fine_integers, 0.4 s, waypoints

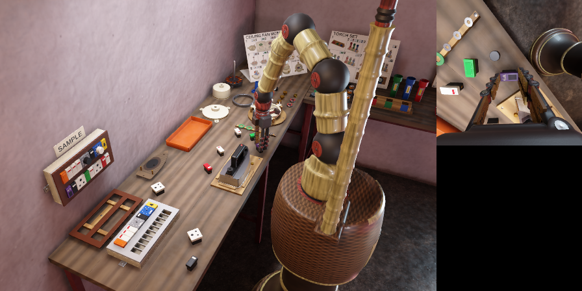R 395 -350 44, 0 0 -100, -80 60 0, 44. Base. Camera -47 1026 1122, 35 -72 -61, -90 -44 0
39500,-34985,4433,14001,-28104,14,4362,0,0,0

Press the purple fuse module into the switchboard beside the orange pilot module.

39495,-34951,6369,14000,-28100,3,3292,-6,1,1
